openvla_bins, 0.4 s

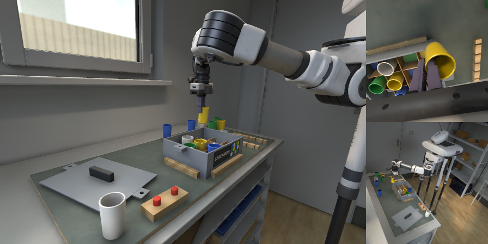R 83 -56 829, -1 97 26, 66 -18 73, 5. Base. Camera 315, 4 -97 -22

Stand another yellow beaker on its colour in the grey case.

135 142 103 128 128 128 0 128 128 128
